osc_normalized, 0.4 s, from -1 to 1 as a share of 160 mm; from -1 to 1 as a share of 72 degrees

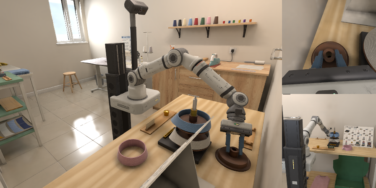R 773 -272 43, 15 -69 -71, -98 -22 0, 33. Base. Camera 774 -897 500, -56 74 -36, 80 59 -3

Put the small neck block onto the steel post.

[0.004, 0.000, 0.070, 0.000, 0.000, 0.000, 1.00, 0.000, 0.000, 0.000]
